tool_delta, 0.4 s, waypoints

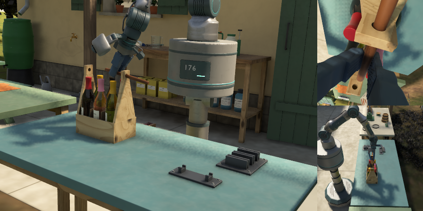R -174 240 1539, -39 88 28, -58 0 -82, 12. Base. Camera 514, 1 23 97, 100 -4 0

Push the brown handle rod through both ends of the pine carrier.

R454500533501514501488 B500500500
